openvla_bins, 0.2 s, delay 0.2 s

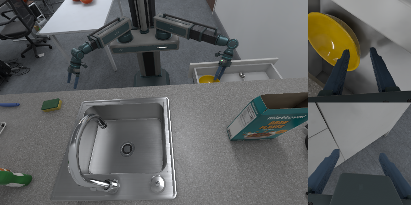R -626 -139 1069, -38 86 36, -77 -50 40, 80. L 460 -176 1024, -23 86 46, 80 -10 59, 40. Camera 836, -7 -55 -83

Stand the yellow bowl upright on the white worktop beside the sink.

128 128 128 128 128 128 255 127 131 129 133 130 126 128
